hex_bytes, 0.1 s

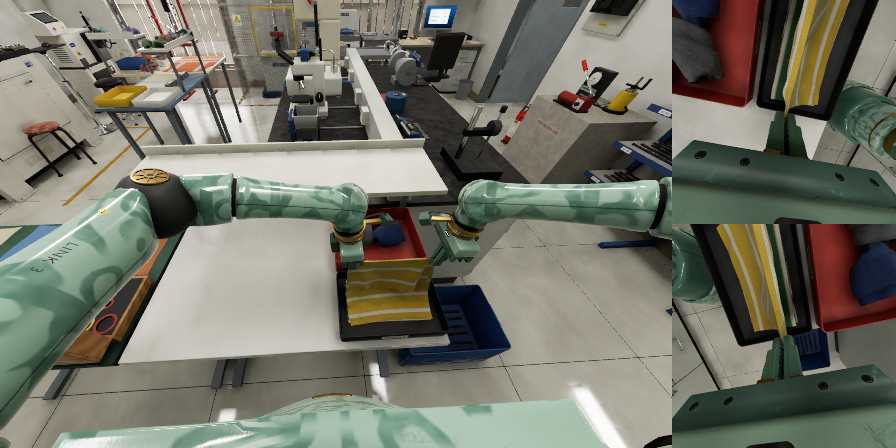R 264 500 324, -12 99 -1, -5 0 100, 3. L 42 499 313, 10 100 0, 5 0 -100, 3. Base. Head -3 48. Camera 686, 0 74 67, 100 0 0

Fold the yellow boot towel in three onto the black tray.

7FA81982F800800800F377FB7E7830800800800F1D800800800800800
